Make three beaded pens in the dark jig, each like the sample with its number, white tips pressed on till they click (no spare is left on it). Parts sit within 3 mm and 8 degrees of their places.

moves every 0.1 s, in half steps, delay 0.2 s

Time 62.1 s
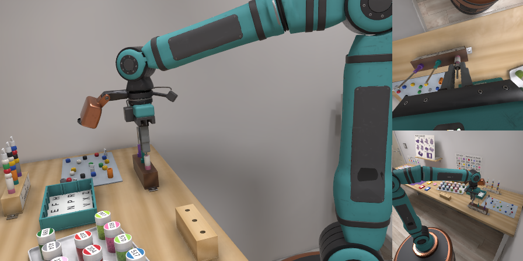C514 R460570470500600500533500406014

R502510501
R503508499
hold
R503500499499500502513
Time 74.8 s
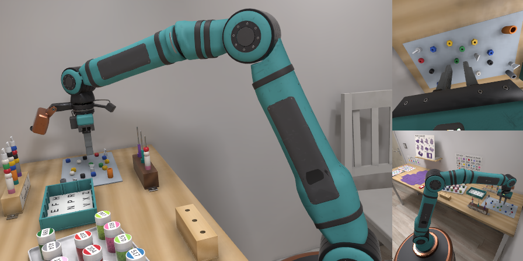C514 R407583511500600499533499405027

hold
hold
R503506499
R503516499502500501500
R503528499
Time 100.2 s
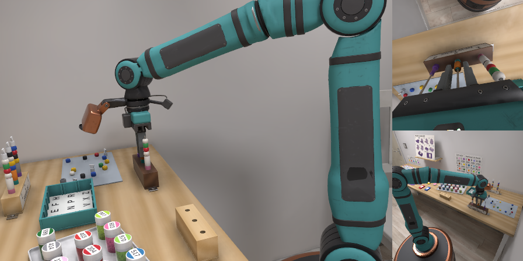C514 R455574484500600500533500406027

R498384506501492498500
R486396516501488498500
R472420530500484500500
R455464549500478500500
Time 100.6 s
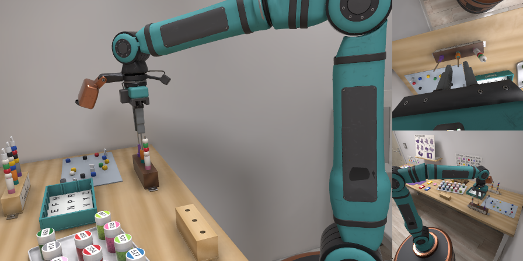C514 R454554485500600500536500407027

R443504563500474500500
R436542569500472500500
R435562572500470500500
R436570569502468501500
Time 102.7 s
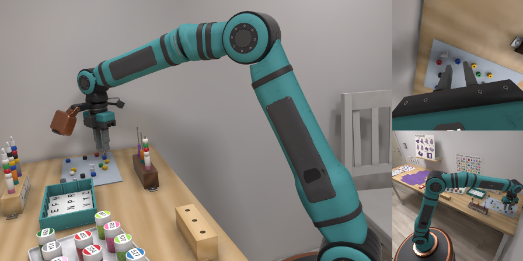C514 R414584528500600500581500441027

R503530500
R503534500
R503528500
R502520499
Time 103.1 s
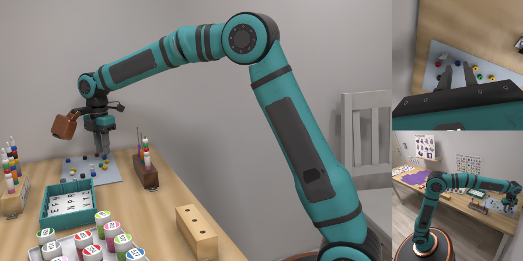C514 R414589528500600500581500441027

hold
R503502500
R503498500
R503498500500500500473
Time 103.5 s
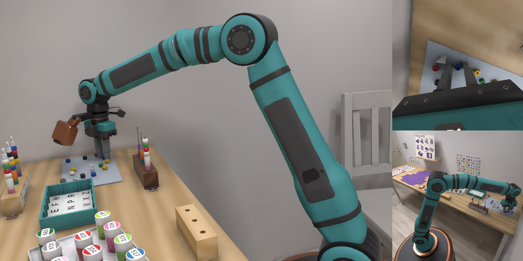C514 R414592528500600500581500441027

hold
hold
hold
hold
hold
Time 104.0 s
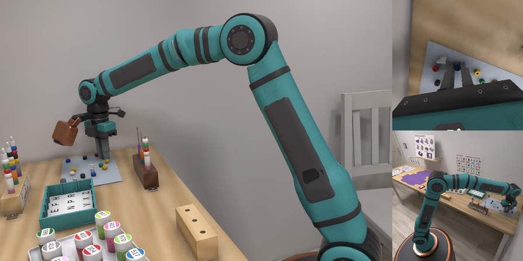C514 R414592528500600500581500441016

R503482498
R505464496
R513436488500506500500
R525416477500514500500
R540406460500522500500
R555410447498528501500
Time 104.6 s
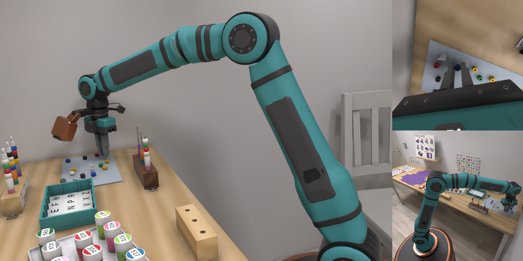C514 R415585527500600500580500440016

R565422434498532501500
R572430427500534500500
R576440420499534499500
R577442421498534499500
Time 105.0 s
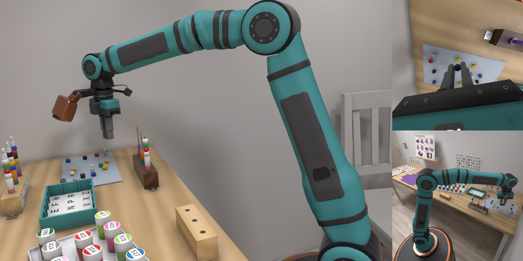C514 R425569516499600500567501426016

R579444422500534500500
R578446422500534500500
R576448422500530500500
R573456425498526499500
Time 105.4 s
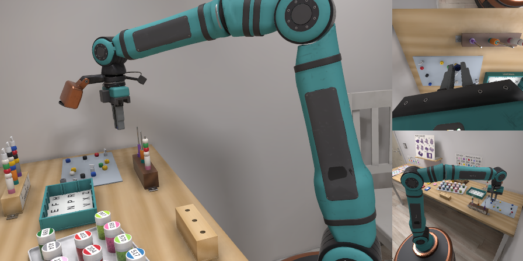C514 R439558501500600500548500412016

R565476433498518499500
R554500446500512500500
R534516466
R519522483
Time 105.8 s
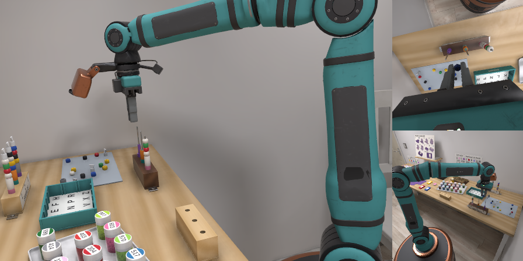C514 R452552488500600500534500406016

R508516496
hold
hold
hold
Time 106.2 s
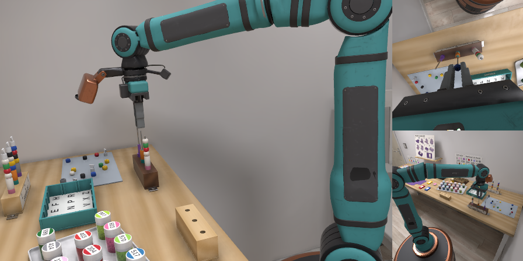C514 R455556484500600500533500405016

R503498499
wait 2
R502498501
R502502501
R500506500
R501508498
R503508499
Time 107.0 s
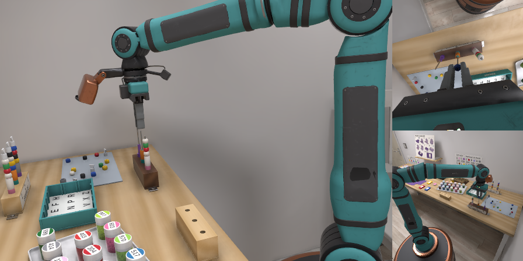C514 R455556484500600500533500406016

R504510499
R502510501
R502510501
R502508501
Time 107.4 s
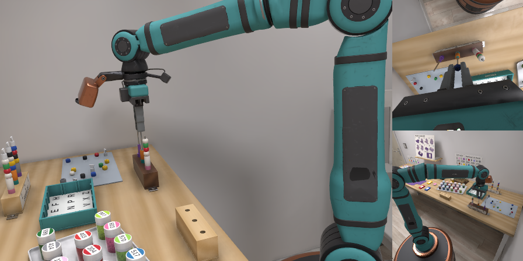C514 R455559484500600500533500406016

R503508499
R503510499
R503510499
R502510501
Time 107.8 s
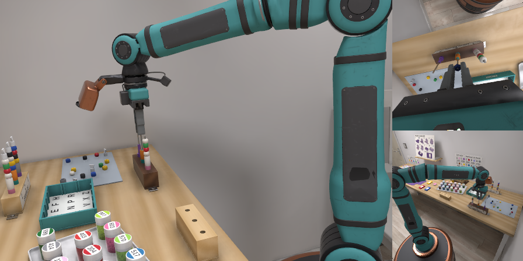C514 R455561484500600500533500406016

R502510501
R504510499
R504510499
R503508499
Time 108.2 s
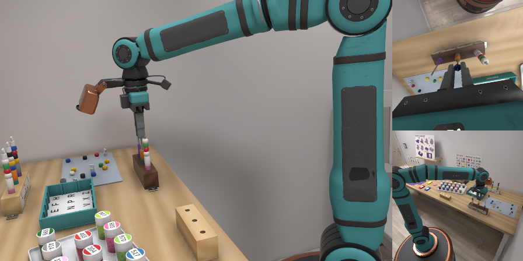C514 R455563484500600500533500406016

R502510501
R502510501
R503510499
R503508499
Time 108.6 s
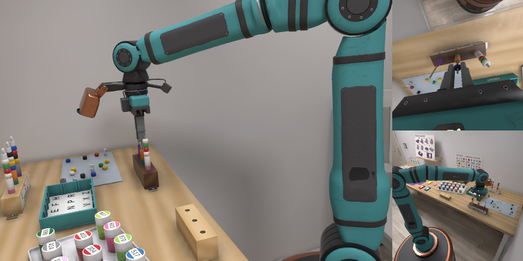C514 R455566484500600500533500406016

R503510499
R502510501
R502510501
R503508499
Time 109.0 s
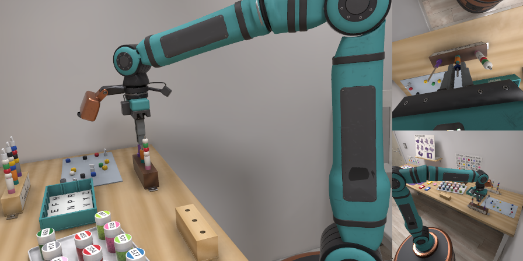C514 R455568484500600500533500406016

R503508499
R503508499
R502510501
R504508501
